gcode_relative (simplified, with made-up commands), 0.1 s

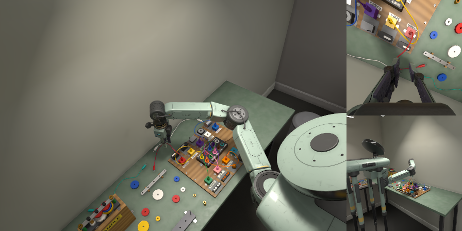R 771 39 150, 0 0 -100, -44 90 0, 24. Base. Camera 157 437 1129, 53 -42 -73, -72 -68 -14

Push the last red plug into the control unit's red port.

G91 G1 X-0.2 Y11.2 Z-0.3 A0.0 B0.0 C9.8 S23.6
